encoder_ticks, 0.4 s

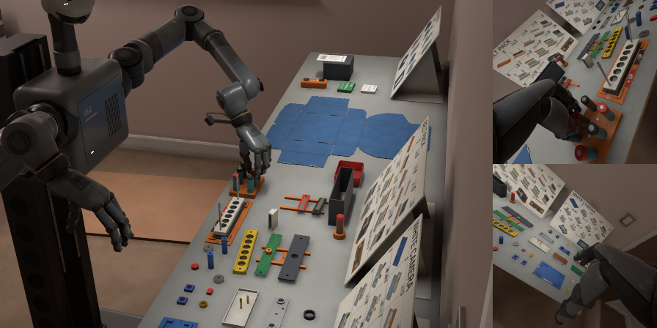R joints -21 66 58 131 84 -96 16, 381 -472 1110, 0 0 -100, 100 0 0, 96, tips 17 -13 122, 29 106 123, 6 107 125, -18 107 121. L joints 80 95 -94 122 -101 32 -157, 478 195 902, 0 0 -100, -88 47 -1, 11, tips 17 -31 124, 25 -60 125, 6 -57 125, -13 -40 66. Torso joints 613. Base. Camera 983 -1344 1789, -29 83 -47, 95 31 -3
1808,2796,2708,3539,3000,957,2231,96,17,-13,122,29,106,123,6,107,125,-18,107,121,2962,3128,976,3434,898,2412,266,11,17,-31,124,25,-60,125,6,-57,125,-13,-40,66,613,0,0,2048

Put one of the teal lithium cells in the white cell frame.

1807,2795,2709,3540,3000,957,2231,96,17,-13,122,29,106,124,6,107,125,-18,107,121,2973,3142,986,3441,926,2428,247,0,18,-42,120,24,-54,123,6,-53,123,-13,-40,61,613,0,0,2048
